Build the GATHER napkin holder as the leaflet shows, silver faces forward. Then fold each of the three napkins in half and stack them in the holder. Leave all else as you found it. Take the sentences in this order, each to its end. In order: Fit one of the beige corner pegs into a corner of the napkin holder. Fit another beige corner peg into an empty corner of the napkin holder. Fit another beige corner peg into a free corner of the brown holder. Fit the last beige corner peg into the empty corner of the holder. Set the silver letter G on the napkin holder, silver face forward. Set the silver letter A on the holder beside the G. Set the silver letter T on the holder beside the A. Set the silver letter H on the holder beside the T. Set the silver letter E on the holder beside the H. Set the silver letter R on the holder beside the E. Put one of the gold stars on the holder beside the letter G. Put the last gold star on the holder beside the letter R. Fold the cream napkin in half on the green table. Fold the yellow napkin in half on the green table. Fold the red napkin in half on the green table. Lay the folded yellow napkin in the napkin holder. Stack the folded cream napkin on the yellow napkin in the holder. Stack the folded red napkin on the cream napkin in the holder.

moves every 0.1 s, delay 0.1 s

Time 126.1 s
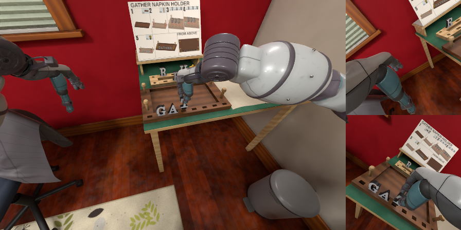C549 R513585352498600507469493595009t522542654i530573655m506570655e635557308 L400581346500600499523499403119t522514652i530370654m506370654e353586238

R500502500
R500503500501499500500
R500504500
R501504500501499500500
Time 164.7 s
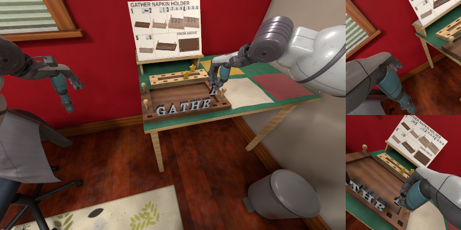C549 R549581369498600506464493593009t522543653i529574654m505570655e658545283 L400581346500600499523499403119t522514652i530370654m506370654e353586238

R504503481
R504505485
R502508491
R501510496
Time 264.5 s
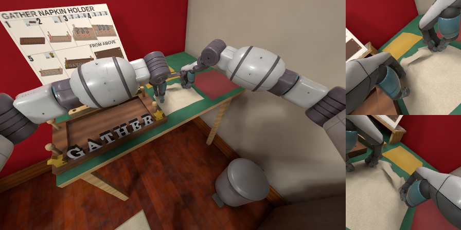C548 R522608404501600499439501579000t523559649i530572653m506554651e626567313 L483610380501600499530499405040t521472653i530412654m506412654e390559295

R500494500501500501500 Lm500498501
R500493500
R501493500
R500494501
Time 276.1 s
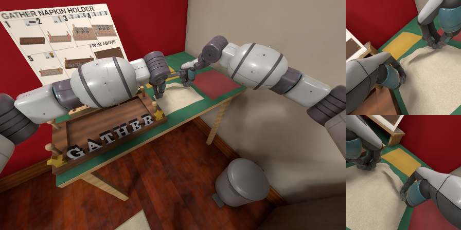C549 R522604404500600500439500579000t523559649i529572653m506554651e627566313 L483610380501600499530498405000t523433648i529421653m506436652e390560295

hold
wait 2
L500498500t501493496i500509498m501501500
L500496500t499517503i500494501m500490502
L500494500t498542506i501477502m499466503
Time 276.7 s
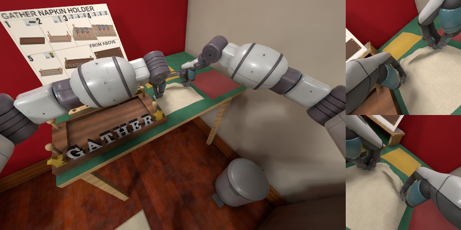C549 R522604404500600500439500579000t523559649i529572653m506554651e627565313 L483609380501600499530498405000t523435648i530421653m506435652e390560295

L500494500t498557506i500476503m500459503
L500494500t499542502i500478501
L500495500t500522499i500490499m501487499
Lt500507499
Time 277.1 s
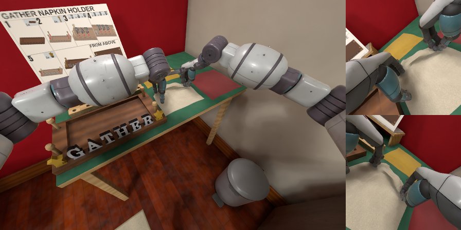C549 R522604404500600500439500579000t523559649i529572653m506554651e627565313 L483607380501600499530499405075t521489654i530393656m506394655e390559295

L501499500500499500500
hold
L502501501t500499500
L501501501501499501500
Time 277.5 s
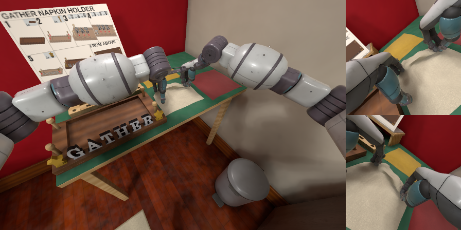C549 R522605404500600500439500579000t523559649i529572653m506554651e627566313 L483606380501600499531499405081t521493653i530391655m506392654e391558296

L501501500
L501500500i500501500
L502500500500499500500
hold
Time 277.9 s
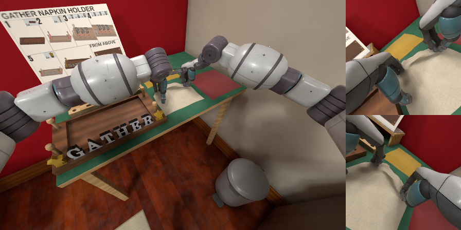C549 R522605404500600500439500579000t523559649i529572653m506554651e627566313 L483606380500600500532500405080t521492653i530392655m506392654e391559296

L502500500
L501500500500499500500
L501500500
L501500500501499500500
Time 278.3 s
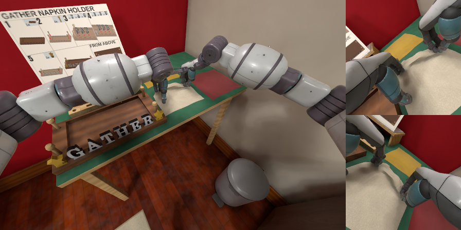C549 R522605404500600500439500579000t523559649i529572653m506554651e627566313 L484606380500600500534500406080t521492653i530392655m506392654e392559297

L502500500
hold
L501501501500499501500
L501501501
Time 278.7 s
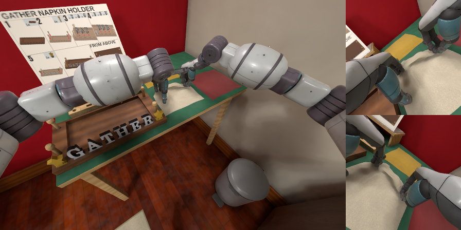C549 R522605404500600500439500579000t523559649i529572653m506554651e627566313 L484606380500600501534501406080t521492653i530392655m506392654e393559297

hold
L501501500
L500503500
L500504500
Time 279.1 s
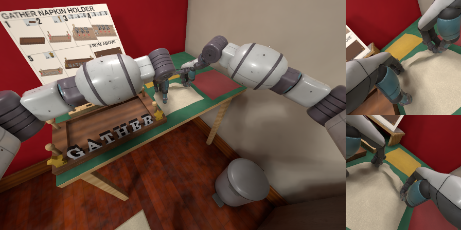C549 R522605404500600500439500579000t523559649i529572653m506554651e627566313 L485607380500600501535501406080t521492653i530392655m506392654e393559297

L500504500
L500504500
L500504500
hold
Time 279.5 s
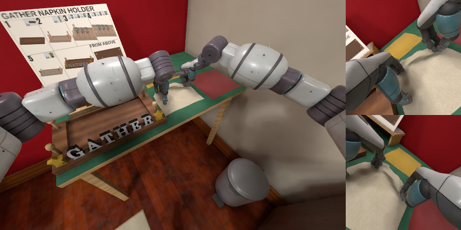C549 R522605404500600500439500579000t523559649i529572653m506554651e627566313 L485609380500600501535501406080t521492653i530392655m506392654e394560297

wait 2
L500501500
L500502500
L500503500
L500503500
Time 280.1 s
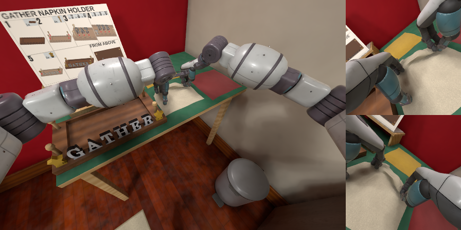C549 R522605404500600500439500579000t523559649i529572653m506554651e627566313 L485609380500600501535501406080t521492653i530392655m506392654e394561297

L500503500
L500504500m499500500
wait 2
L499503500t501500500
hold
Lm500499501
L500503499
Li500499500
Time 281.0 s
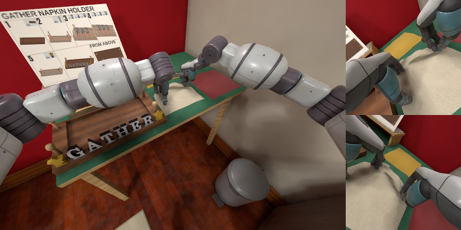C548 R522605404500600500439500579000t523559649i529572653m506554651e627566313 L485610381500600500535501406080t521493653i530392655m505392654e394561297

Lt500496500i500504500m500504500
Lt500493500i500507500m500507500
Lt500490500i500510500m500510500
Lt500487500i500510500m500512500
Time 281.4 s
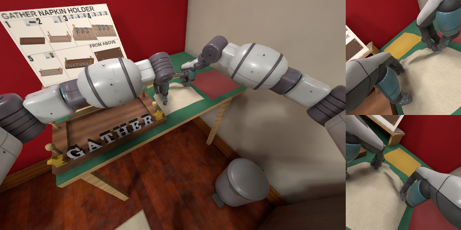C548 R522604404500600500439500579000t523559649i529572653m506554651e627566313 L485610381500600501535501406078t521492653i530394655m506393655e393561297

Lt500488500i500511500m500512500
Lt500501500i500505500m500512499
Li500505500m500506500
Lt500501500i500501500m500501500
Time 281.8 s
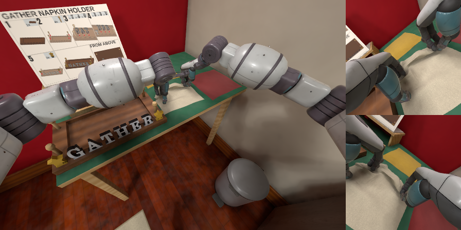C548 R522604404500600500439500579000t523559649i529572653m506554651e627566313 L485610380500600501535501406056t521484653i530408655m506407655e393561297

L500503500t501488499i500507499m500502499
Lt502476497i500514497m500506498
Lt503467494i500519495m501510497
Lt502472494i500516496m501510498
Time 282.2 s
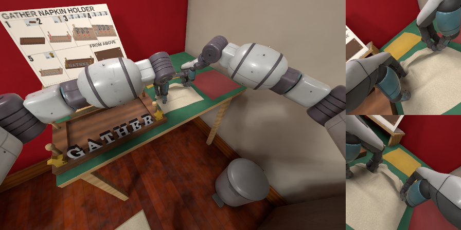C548 R522604404500600500439500579000t523559649i529572653m506554651e627566313 L485610380500600500535500406049t521481653i530413654m506410654e394561297

Lt501487497m500509499
L500501500t498518505i500483505m499493503
L500500500t498523506i500478505
Lt498518504i500483503m500490502
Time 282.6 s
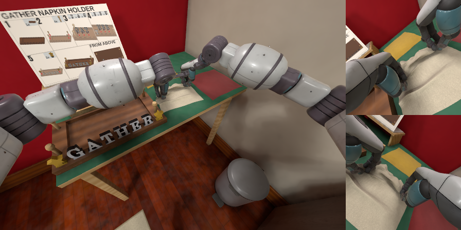C549 R522605403500600500439500579000t523559649i529572653m506554651e627566313 L485610380500600501535501406012t523456649i530427651m506421652e394561297

L500502500t499512502i500491501
Lt499509501i500497500m500499500
Lt499510501i500501500
Lm500501500
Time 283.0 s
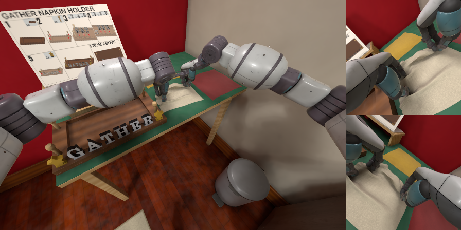C549 R522605404500600500439500579000t523559649i529572653m506554651e627566313 L485610381500600501535501406039t522469653i530409655m506411654e394561297

Lt499508501i500502500
Lt499507501
Lt499508501m500499500
Lt499510501i500498500m500497500
L500503499499500500500
hold
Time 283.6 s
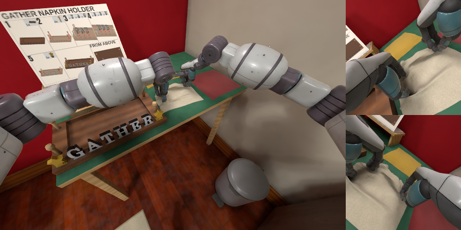C548 R522605404500600500439500579000t523559649i529572653m506554651e627566313 L485610381500600501535501406043t521474653i530411655m506411654e394561297

L500502499
Lt500506500
hold
Lt500503500
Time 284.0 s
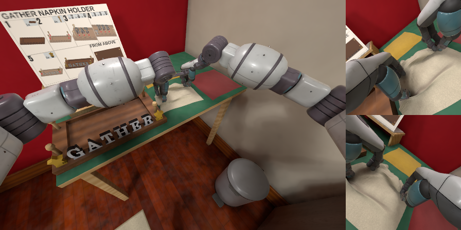C548 R522605404500600500439500579000t523559649i529572653m506554651e627566313 L485610381500600500535500406049t521478654i530409655m506409654e394561297

L500502500t501495500i500502500m500501500
Lt501488498i500506499m500503499
Lt502482497i500509498m500504499
Lm500504499
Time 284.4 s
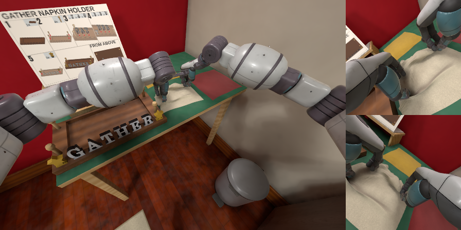C548 R522604404500600500439500579000t523559649i529572653m506554651e627566313 L485610380500600500535500406041t521474653i530413654m506411654e394561297

Lt501484497i500510498m500506499
L500502500t501480495i500513497m500509498
Lt501482495i500513497m500509498
L500500500t498514504i500491503m500497502
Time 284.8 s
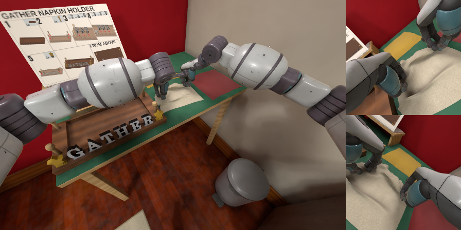C549 R522604404500600500439500579000t523559649i529572653m506554651e627566313 L485610380500600500535500406007t523450648i530427651m506419652e394561297

Lt498517506i500490504m500497503
Lt498510505i500496503m500501502
Lt500499502i500501502
Lt500496501i500503501m500505500
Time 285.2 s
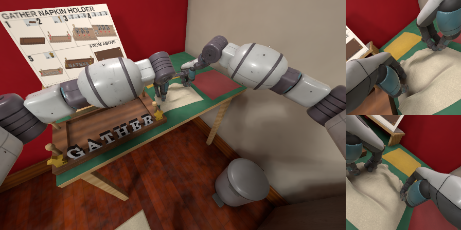C548 R522604404500600500439500579000t523559649i529572653m506554651e627566313 L485610381500600500535500406020t522461653i530422654m506419654e394561297

Lt500494500i500505500m500505500
Lt500496499m500502500
L499501501t500505499i500496499m500497500
L499498501t500510499i500491500m500492500
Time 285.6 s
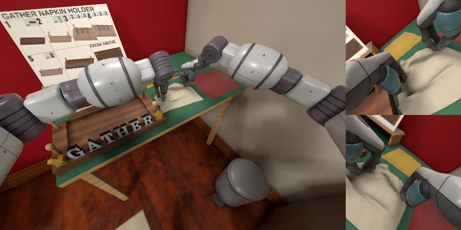C548 R522604404500600500439500579000t523559649i529572653m506554651e627566313 L485610380500600500535500406014t521459654i530426655m506424654e394561297

L499493501t500515499i500488500m500490500
L500489500t500512500i500489500m500490500
L501487499t500510500i500489500m500490500
L501487500t500509500i500489500m500489500
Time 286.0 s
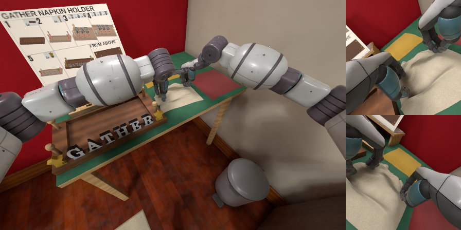C549 R522604404500600500439500579000t523559649i529572653m506554651e627566313 L485607381500600500535500406042t521474653i530412654m506412654e394560297

L500488500t500510500i500489500m500489500
L500490500t500510500i500489500m500489500
L500494499t500511500i500489500m500490500
Lt500511500i500490500m500489500
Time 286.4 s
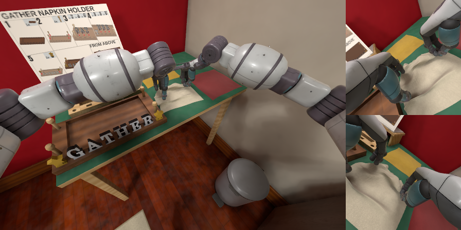C549 R522605404500600500439500579000t523559649i529572653m506554651e627566313 L485602380500600500535500406069t521486653i530397655m506397654e394558298

L500500499500499500500t500511500i500490500m500489500
Lt500511500i500490500m500489500
L501501499500499500500t500509500i500491500m500491500
L501501499500499500500
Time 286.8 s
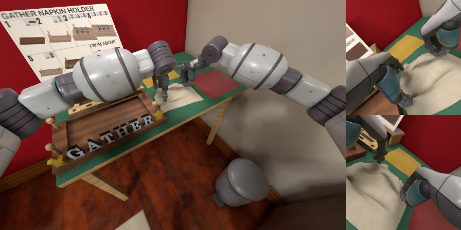C549 R522605403500600500439500579000t523559649i529572653m506554651e627566313 L485602380500600500536500407093t521499653i530385655m506385654e394558298

L500501499500499500500
L500500499
L500500499500499500500
Le500496501
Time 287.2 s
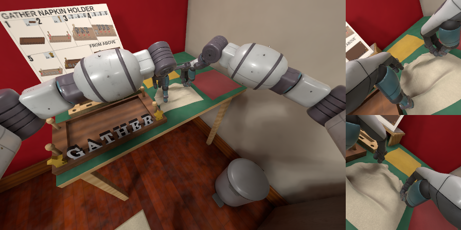C549 R522605404500600500439500579000t523559649i529572653m506554651e627566313 L485602380500600500537500407104t521504653i530380655m506380654e394558298

L500500499500499500500
L500500499
L500501499500499500500
L500501499
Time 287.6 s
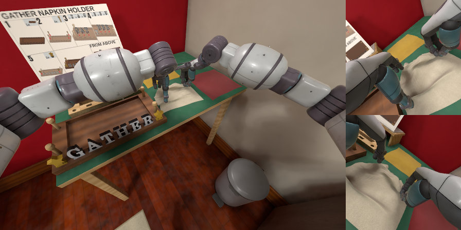C549 R522604403500600500439500579000t523559649i529572653m506554651e627566313 L485602379500600500538500408104t521504653i530380655m506380654e394557298

L501500499500499500500
L501500499
L500500499500499500500
L500501499
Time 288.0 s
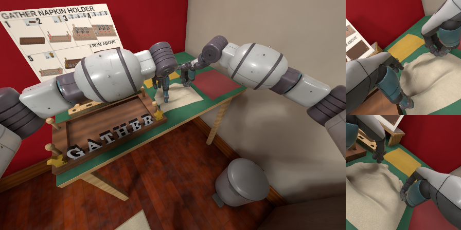C549 R522604403500600500439500579000t523559649i529572653m506554651e627566313 L485602379500600500540500408104t521504653i530380655m506380654e394558298

L500500499500499500500
L501500499500499500500
L501500499500499500500
L501501499500499500500
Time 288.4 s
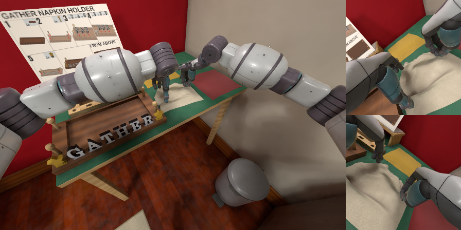C549 R522604403500600500439500579000t523559649i529572653m506554651e627566313 L485602378500600500541500409104t521504653i530380655m506380654e395558298

hold
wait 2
L500502500
L501505499
L502509499
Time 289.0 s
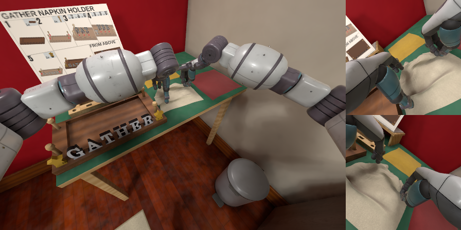C549 R522604403500600500439500579000t523559649i529572653m506554651e627566313 L486602378500600500542500409104t521504653i530380655m506380654e395558299

L503510499500499501500
L503511500
L503510500
L502509500
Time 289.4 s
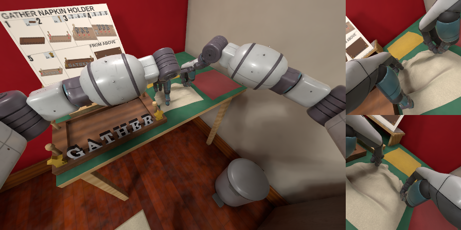C549 R522604403500600500439500579000t523559649i529572653m506554651e627565313 L487606378499600500542500409104t521504653i530380655m506380654e396560299

L501506499
L500504499
hold
hold
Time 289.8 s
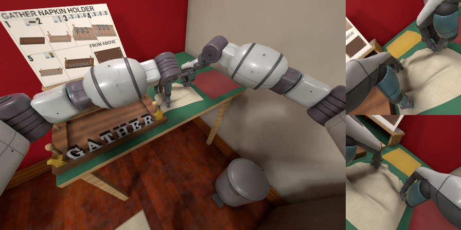C549 R522604403500600500439500579000t523559649i529572653m506554651e627565313 L487609378499600500542500409104t521504653i530380655m506380654e397562299

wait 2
L500501500
hold
L500502500
L500502500
hold
Lm500501500
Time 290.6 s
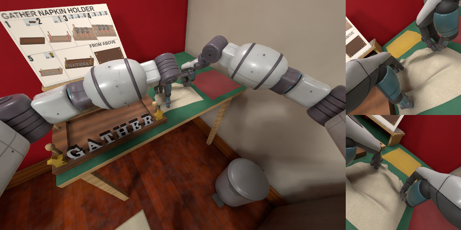C548 R522604404500600500439500579000t523559649i529572653m506554651e627566313 L487610378499600501542501409104t521504653i530380655m506379654e397562299

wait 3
L500502500t500495500i500503500m500504500
Lt500492500i500507500m500508500
Lt500489500i500509500m500511500
Lt500489500i500510500m500513501
Lt500494501i500510500m500513501
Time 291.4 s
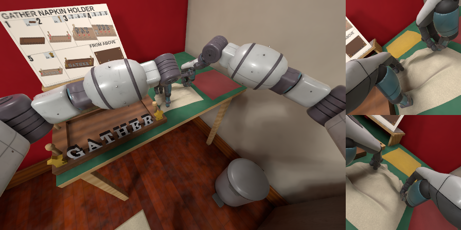C548 R522604404500600500439500579000t523559649i529572653m506554651e627566313 L487610378499600501542501409092t521497653i530387655m506384654e397562298

Lt500494500i500504500m500505500
L501502500i500503500m500498500
hold
L500502500t501496500i500503500m500502500
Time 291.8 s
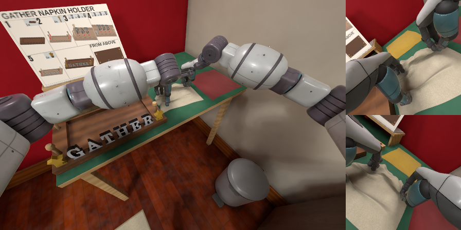C548 R522604404500600500439500579000t523559649i529572653m506554651e627566313 L487610378499600500542501409078t521491653i530395655m505390654e397562299

Lt501485500i500510500m500508500
Lt502474498i500517498m501512499
Lt502474497i500517498m500513499
Lt501484497m500510499
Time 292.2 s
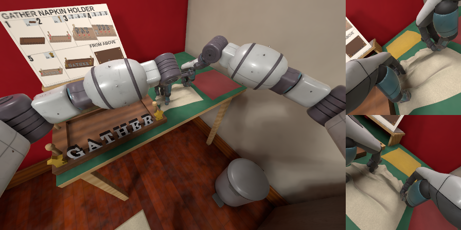C548 R522604404500600500439500579000t523559649i529572653m506554651e627566313 L487609378499600500542501409057t522479653i530406654m506397654e397562299

Lt500496500i500505500m500508500
Lt499503501i500501500m500507500
Lt499505502i500500501m500505501
hold
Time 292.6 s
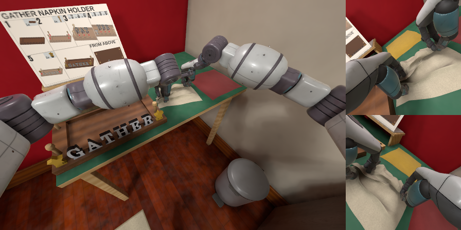C549 R522604404500600500439500579000t523559649i529572653m506554651e627566313 L487610378499600500542501409032t523464651i530416653m506407653e397562298

Lt499504501m500502501
Li500501500m500502500
Lt499503501m500502500
hold
Lt499503501
Lm500501500
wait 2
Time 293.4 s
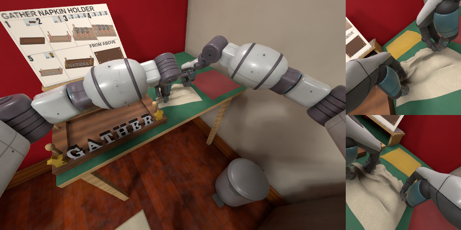C548 R522604404500600500439500579000t523559649i529572653m506554651e627566313 L487610378499600500543500410032t522467653i530416654m506412654e397562299

L501502499t499506501i500497501m500498501
L501502498t499517502i500486502m500488501
L501502496501500500500t500527501i500474501m500477500
L501503496t500528500i500473500m500477500
L502504496t500526498i500482498m500484499
L503503496t500522498i500493499m500493500
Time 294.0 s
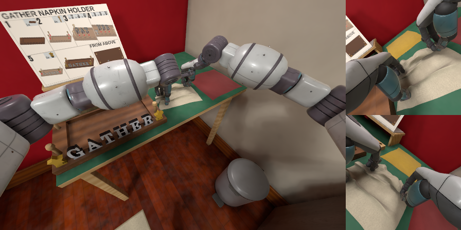C548 R522604404500600500439500579000t523559649i529572653m506554651e627566313 L487609377500600501543501410066t521481654i530396656m506395655e396563298

L503503496t500518498m500497500
L502502497t500505499m500498500
L502502497t500495501
L502501497i500501500m500501500
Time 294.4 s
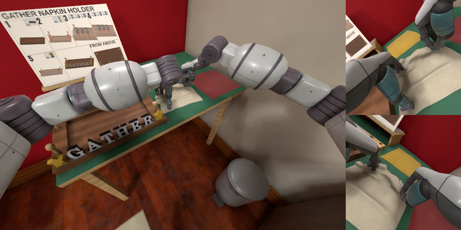C548 R522604404500600500439500579000t523559649i529572653m506554651e627566313 L488610376499600501543502410103t521507652i530384655m506383654e397563298

L502501496t500488502i500506500m500504500
L501501497t500484502i500509501m500506500
L501502497t501485501i500508500m500506500
L501502498t500490500i500504500
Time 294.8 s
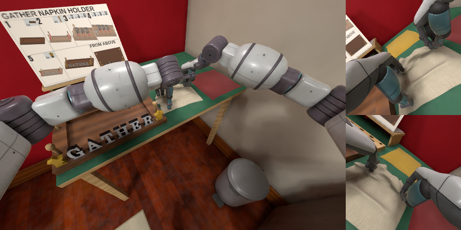C548 R522604404500600500439500579000t523559649i529572653m506554651e627566313 L489610374499600501542501409091t521499653i530390655m506386654e397564298

L501502498t500494500i500501500m500502500
L500501498501500501500m500503500
L500501498t500497500
L501502498t500499500
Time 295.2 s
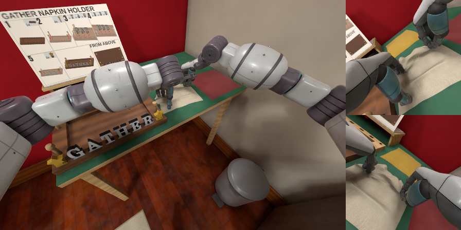C548 R522604404500600500439500579000t523559649i529572653m506554651e627566313 L490609373500600500542501409081t521493654i530394655m506390654e397564298

L502502497
L502501497
L501501497
Lm500501501
